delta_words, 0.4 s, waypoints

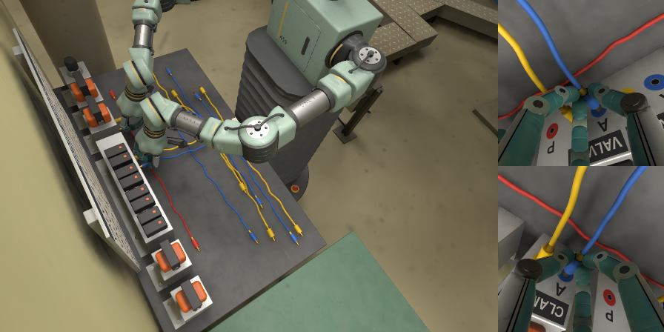R -271 904 610, -27 96 -11, 57 7 -82, 8, tips 0 -17 150, 9 6 148, -6 7 147. L -189 903 485, -21 97 -11, 48 1 -87, 9, tips 0 18 150, 8 -6 148, -7 -6 147. Base. Camera 962, 13 87 47, 99 -15 0

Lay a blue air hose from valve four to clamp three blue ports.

R left 4 up 1 near 3 tipnear 1 tipleft 1 close 8t500512495i497493497m502493498 L left 4 up 1 near 3 tipnear 1 tipleft 1 close 9t500490496i499504499m503508497 B500500500
